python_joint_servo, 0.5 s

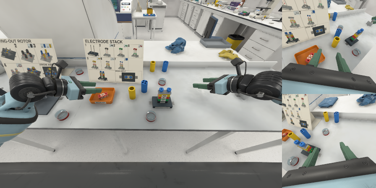R joints 115 80 -99 121 -110 31 21, 536 -308 174, 70 42 -57, 51 -86 0, 70. L joints 48 53 -16 128 -110 65 1, 496 218 180, 58 -58 -57, -71 -70 0, 48. Torso joints 440. Base. Head 0 49. Camera 173 0 499, 66 0 -75, 0 -100 0
right.servo_j([2.011, 1.395, -1.722, 2.115, -1.918, 0.543, 0.362])
right.gripper.move(0.070)
left.servo_j([0.846, 0.927, -0.274, 2.234, -1.927, 1.141, 0.014])
left.gripper.move(0.048)
torso.move(0.440)
base.move(0.000, 0.000, 0.000)
head.move(0.000, 0.849)

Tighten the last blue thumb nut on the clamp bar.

finish()
